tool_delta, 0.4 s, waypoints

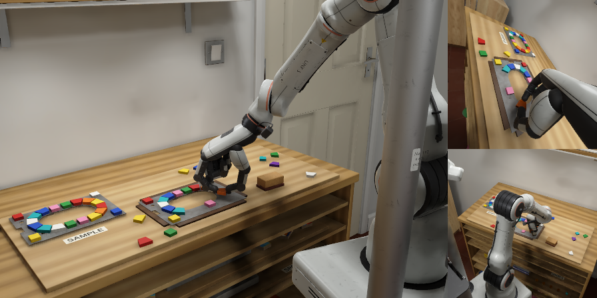R -9 521 1123, 0 100 0, -99 0 12, 7, tips 24 47 154, 25 87 156, 9 64 89, -14 60 80, -31 59 72. Base. Camera 550, 0 33 94, 100 1 0

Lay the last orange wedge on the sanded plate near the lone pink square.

R499500507500499501493t501506497i501494497m500499500r500500500l501500501 B500500500
